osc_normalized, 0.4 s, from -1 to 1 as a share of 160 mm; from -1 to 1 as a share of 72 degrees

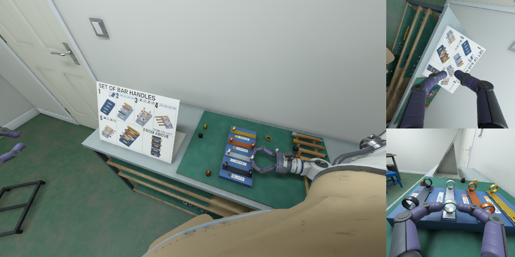R 256 -398 865, 71 67 -20, 70 -72 6, 24, tips 0 -22 130, 0 19 130. L 462 271 1130, 55 -51 -67, 77 0 64, 14, tips 0 16 146, 0 -15 147. Base. Head -26 49. Camera 87 -35 1411, 59 -29 -75, -44 -90 0

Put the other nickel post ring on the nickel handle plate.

[0.000, 0.000, 0.000, 0.000, 0.000, 0.000, 0.60, 0.000, -0.020, 0.006, 0.000, 0.030, 0.011, 0.000, 0.000, 0.000, 0.000, 0.000, 0.000, 0.78, 0.000, 0.000, 0.000, 0.000, 0.000, 0.000, 0.000, 0.000, 0.000, 0.000, 0.000]
